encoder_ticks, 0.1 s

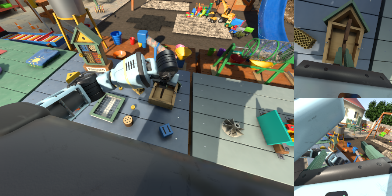R joints 105 37 -19 141 -108 77 18, 374 -93 553, 60 80 -7, 74 -52 42, 110. L joints 91 13 -66 94 -135 98 63, 558 18 117, 35 -4 -93, -9 -100 1, 8. Torso joints 400. Base. Head 15 56. Camera 185 17 532, 54 15 -83, 26 -97 0
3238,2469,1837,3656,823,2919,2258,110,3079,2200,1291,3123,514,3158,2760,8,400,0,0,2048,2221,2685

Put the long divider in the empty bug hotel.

3241,2469,1839,3655,826,2919,2258,110,3077,2194,1281,3114,507,3148,2780,0,399,0,0,2048,2221,2685
